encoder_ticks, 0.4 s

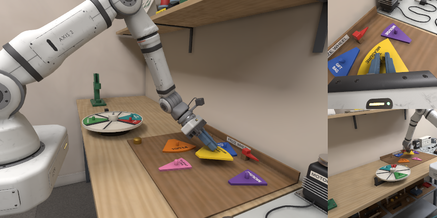R joints -16 46 110 -99 43 -31, 670 21 71, 58 -54 -62, -68 -73 0, 12. Torso joints 512. Camera 315 -546 374, 27 93 -26, 96 -27 3
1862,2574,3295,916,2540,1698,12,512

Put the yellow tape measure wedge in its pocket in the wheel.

1813,2419,3410,862,2489,1653,0,511
